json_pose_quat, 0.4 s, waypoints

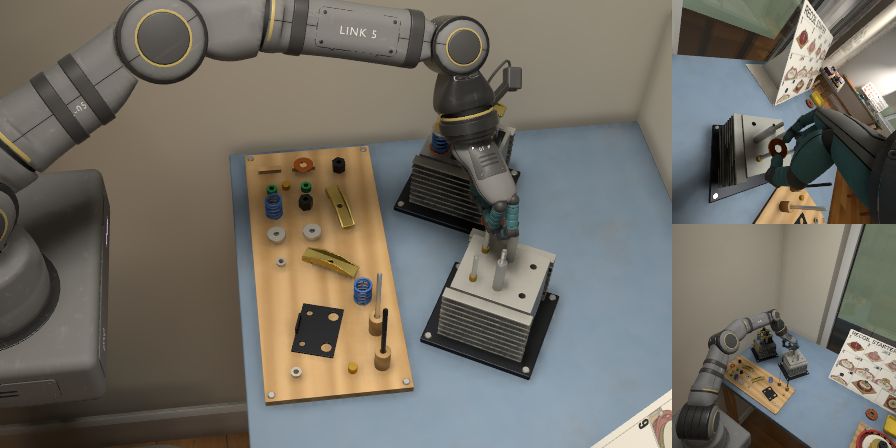R 626 31 141, 0 0 -100, 25 -97 0, 12, tips 14 21 91, 15 56 91, 5 37 54. Base. Camera 355 -720 1071, 8 64 -77, 99 -12 0
{"arm": {"position": [0.626, 0.031, 0.141], "rotation": [0.001, 0.992, 0.127, 0.002], "gripper": 0.012, "thumb": [0.014, 0.021, 0.091], "index": [0.015, 0.056, 0.091], "middle": [0.005, 0.037, 0.054]}, "base": [0.000, 0.000, 0.000]}

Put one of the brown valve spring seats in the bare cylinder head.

{"arm": {"position": [0.623, 0.028, 0.137], "rotation": [-0.007, 0.991, 0.127, 0.047], "gripper": 0.000, "thumb": [0.015, 0.024, 0.089], "index": [0.016, 0.051, 0.089]}, "base": [0.000, 0.000, 0.001]}
